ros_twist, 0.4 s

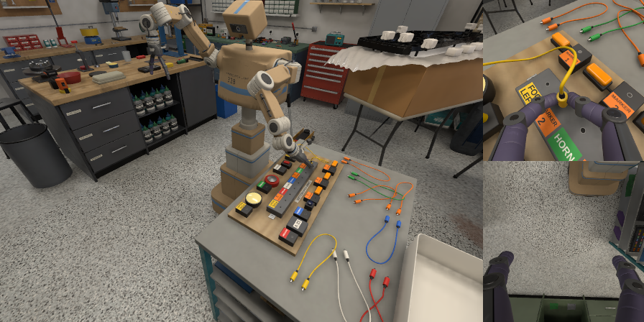R 430 -291 1222, 2 0 -100, 0 100 0, 126, tips 0 -74 146, 0 74 147. L 258 552 906, -61 41 -68, 56 83 0, 7, tips 0 11 145, 0 -13 146. Base. Camera 1125 785 1551, -64 -48 -60, -60 80 0

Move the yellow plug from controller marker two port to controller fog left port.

right_twist: {linear: {x: -0.001, y: -0.001, z: 0.000}, angular: {x: 0.00, y: 0.00, z: 0.00}}
right_gripper: {position: 0.126}
right_thumb: {thumb_x: 0.000, thumb_y: 0.000, thumb_z: 0.000}
right_index: {index_x: 0.000, index_y: 0.000, index_z: 0.000}
left_twist: {linear: {x: 0.000, y: 0.000, z: 0.010}, angular: {x: 0.00, y: 0.00, z: 0.00}}
left_gripper: {position: 0.000}
left_thumb: {thumb_x: 0.000, thumb_y: 0.000, thumb_z: 0.000}
left_index: {index_x: 0.000, index_y: 0.000, index_z: 0.000}
cmd_vel: {linear: {x: 0.000, y: 0.000}, angular: {z: 0.000}}
